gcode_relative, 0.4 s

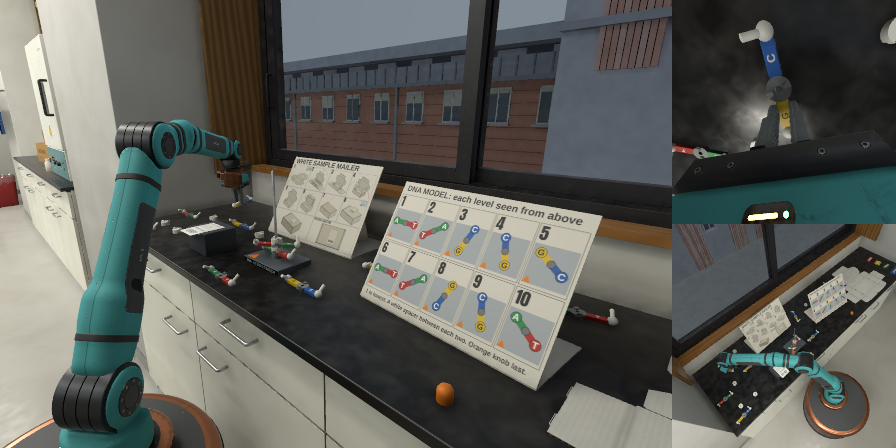R 678 641 866, 15 9 -99, 51 -86 0, 15. Base. Camera 57 -864 1231, 58 76 -28, 80 -60 -1

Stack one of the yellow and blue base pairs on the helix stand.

G91 G1 X-26.7 Y-92.8 Z53.2 A0.1 B0.0 C-6.2 S9.1
